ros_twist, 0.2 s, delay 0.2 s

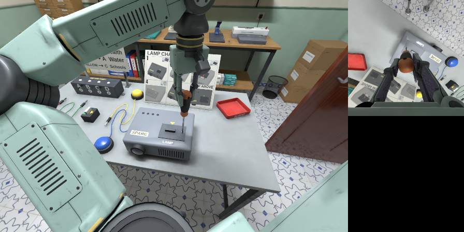R 520 -226 284, 0 0 -100, 11 99 0, 31. Base. Head -27 45. Camera 228 -37 541, 63 -32 -71, -45 -89 0

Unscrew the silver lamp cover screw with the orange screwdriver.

twist: {linear: {x: 0.004, y: -0.003, z: 0.000}, angular: {x: 0.00, y: 0.00, z: 2.21}}
gripper: {position: 0.001}
cmd_vel: {linear: {x: 0.000, y: 0.000}, angular: {z: 0.00}}
head: {pan: 0.00, tilt: 0.00}
